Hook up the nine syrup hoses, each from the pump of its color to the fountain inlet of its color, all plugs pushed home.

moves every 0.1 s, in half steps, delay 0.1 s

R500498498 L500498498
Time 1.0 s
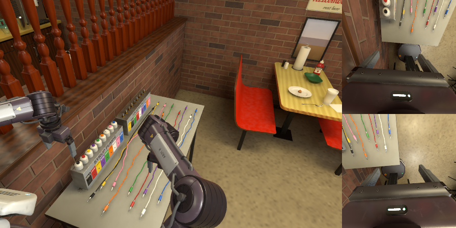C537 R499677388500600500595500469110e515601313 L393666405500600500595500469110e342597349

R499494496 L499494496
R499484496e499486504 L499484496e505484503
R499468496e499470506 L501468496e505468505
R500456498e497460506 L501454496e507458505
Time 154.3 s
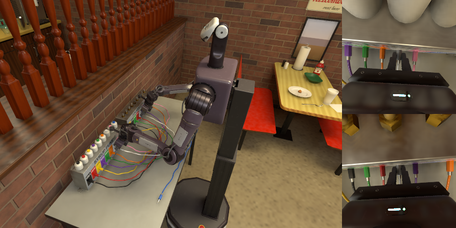C537 R450762598460590513531500595013e559691595 L420762504459590513531500595013e511700438

R481490507503500508500
R473488511504502510500 L514498498
R466488514
R462488515502502510500
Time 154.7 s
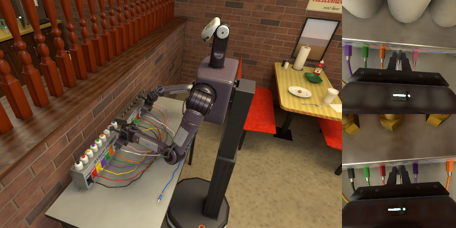C537 R450762599459590514531499595013e558691595 L420762504459590514531500595013e511700439

R460488517
hold
R458488517
hold
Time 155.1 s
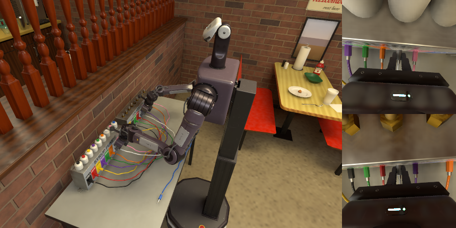C537 R450762599460590514531499595013e557690595 L420762504458590514531500595013e510700439

R462488514
R481492509499502508500
R500496502498502502500
R502496500
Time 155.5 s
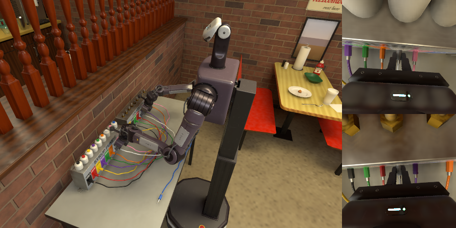C537 R450762599460591513531499595013e557691595 L420762504459590514531500595013e511700439

R502498498
hold
hold
R500498498 L510498496
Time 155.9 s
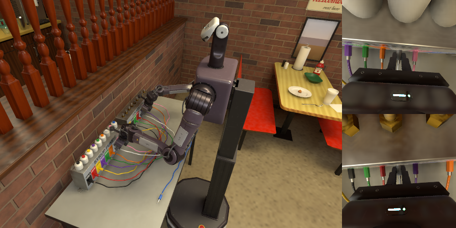C537 R450762599460591513531500595013e558691595 L420762504459590513531500595013e511700438

R500498498500500500514 L508498497500500500514
hold
hold
hold
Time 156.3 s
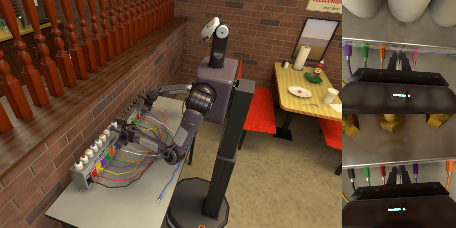C537 R450762599460591513531499595013e558691595 L420762504458590514531500595013e511700438

hold
R502498500
R504496499 L502496498
R518482499500504500500 L513484492500496500500
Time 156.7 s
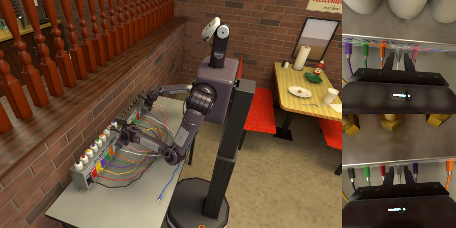C537 R450762598460591513531500595027e558691595 L421761503459590513531500595027e512700438

R536464500500512500500 L530468483500490500500
R564456506500522500500 L547460466500478500500
R583458511500530500500 L559460452500468500500
R594468519500536500500e573502502 L567466440500466500500
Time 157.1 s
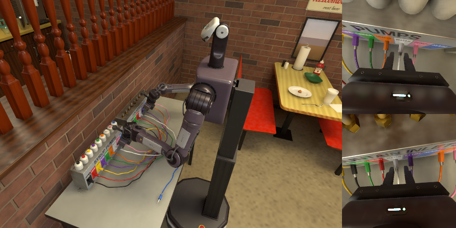C537 R458756599462591517540500592027e565692595 L426756500458590510523500597027e517701434

R600476526500538500500e577498499 L570474434500466500500
R602482530502536500500e580498495 L567482430500464500500
R602486530502536500500e579496489 L567488428500464500500
R603490532500538500500e577492487 L569492426500466498500
